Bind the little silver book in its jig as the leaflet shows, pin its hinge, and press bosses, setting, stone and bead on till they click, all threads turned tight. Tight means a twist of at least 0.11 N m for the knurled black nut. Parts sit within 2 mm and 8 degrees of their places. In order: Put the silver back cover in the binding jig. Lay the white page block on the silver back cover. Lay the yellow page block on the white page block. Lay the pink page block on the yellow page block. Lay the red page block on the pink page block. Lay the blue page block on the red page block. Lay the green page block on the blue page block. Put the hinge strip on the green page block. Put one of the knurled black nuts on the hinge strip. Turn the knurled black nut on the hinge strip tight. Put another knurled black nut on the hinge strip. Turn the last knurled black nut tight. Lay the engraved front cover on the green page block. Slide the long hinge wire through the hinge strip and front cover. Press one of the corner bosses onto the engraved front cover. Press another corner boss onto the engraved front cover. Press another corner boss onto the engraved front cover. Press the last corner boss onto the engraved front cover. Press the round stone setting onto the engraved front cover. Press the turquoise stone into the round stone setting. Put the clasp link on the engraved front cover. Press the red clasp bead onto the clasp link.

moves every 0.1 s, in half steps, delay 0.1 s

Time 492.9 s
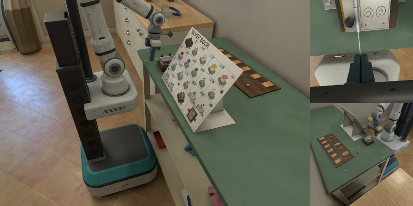C540 R493654525486599496531500405001e427548498

hold
R500498500
R496498498
R496496500
R500494500
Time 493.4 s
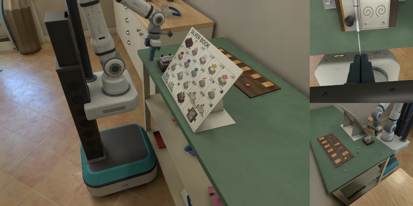C540 R492653525486599496531500405001e427548498

R506496502
R508498502
hold
hold
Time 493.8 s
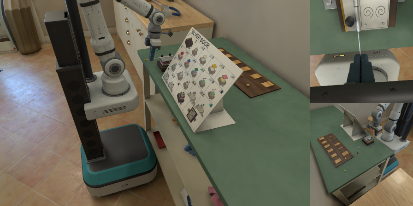C540 R493653525486599496531500405001e427548498

hold
R500502500
R496502498
R496504500
R500506500
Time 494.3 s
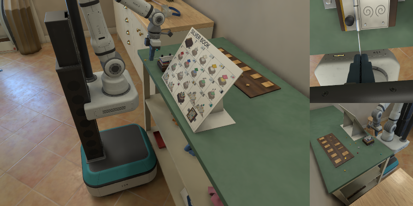C540 R492653525486599496531500405001e426548498

R506506502
R508502502
hold
hold
